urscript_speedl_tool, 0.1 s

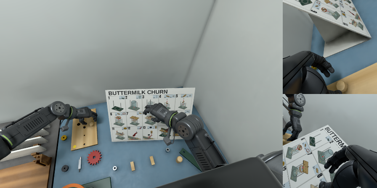R 39 537 296, -29 91 30, -64 -42 65, 25, tips 12 20 104, 20 59 106, 5 58 106, -8 34 55, -18 33 50. L -284 674 337, -1 100 0, -87 0 -49, 36, tips 13 -15 104, 20 -64 105, 5 -63 106, -8 -34 55, -18 -32 50. Base. Camera 739, 0 79 62, 100 0 0

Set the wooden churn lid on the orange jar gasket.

speedl(in_tool([0.000, 0.000, 0.000, 0.00, 0.00, 0.00]), a=5) # right
rq_move(173) # right
set_thumb([0.000, 0.000, 0.000]) # right
set_index([0.000, 0.000, 0.000]) # right
set_middle([0.000, 0.000, 0.000]) # right
set_ring([0.000, 0.000, 0.000]) # right
set_little([0.000, 0.000, 0.000]) # right
speedl(in_tool([-0.011, 0.000, 0.078, 0.07, 0.07, -0.09]), a=5) # left
rq_move(141) # left
set_thumb([0.000, 0.000, 0.000]) # left
set_index([0.000, 0.000, 0.000]) # left
set_middle([0.000, 0.000, 0.000]) # left
set_ring([0.000, 0.000, 0.000]) # left
set_little([0.000, 0.000, 0.000]) # left
set_base([0.000, 0.000, 0.00])
